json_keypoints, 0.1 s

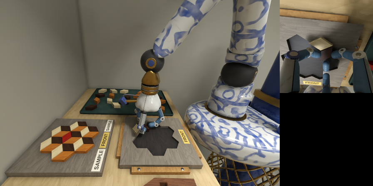R 410 78 20, 1 2 -100, -42 -91 -3, 26, tips 0 -24 133, 19 12 133, -15 8 130. Base. Camera 462 467 338, -5 -91 -41, -100 3 5
{"arm": {"points": [409.1, 74.9, 139.5, 419.6, 98.5, 20.2, 400.6, 57.0, 19.0], "thumb": [0.0, -23.7, 132.8], "index": [18.6, 12.0, 132.7], "middle": [-14.6, 8.1, 130.2]}, "base": [0.0, 0.0, 0.000]}

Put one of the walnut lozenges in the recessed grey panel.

{"arm": {"points": [409.1, 74.7, 139.7, 420.7, 100.5, 20.3, 399.8, 54.6, 19.0], "thumb": [0.0, -26.4, 132.9], "index": [21.1, 13.2, 132.8], "middle": [-17.2, 9.6, 130.2]}, "base": [-0.1, -0.1, 0.000]}
